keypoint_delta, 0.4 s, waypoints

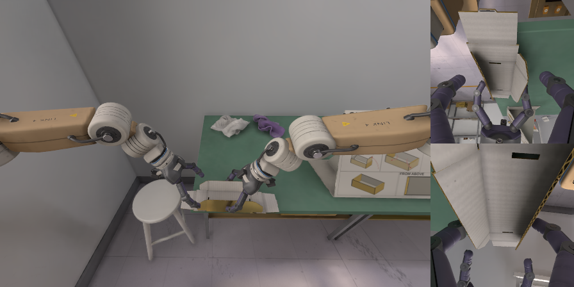R 45 436 284, -51 86 10, -2 10 -99, 78, tips 0 -48 146, 0 47 146. L -54 408 288, 57 82 -2, 3 0 100, 100, tips 0 58 146, 0 -58 146. Base. Camera 464, 0 61 79, 100 0 0

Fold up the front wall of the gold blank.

R499501500501500485502498517t500506500i500492500 L499500502501499505501499496t500501500i500499500 B500500500
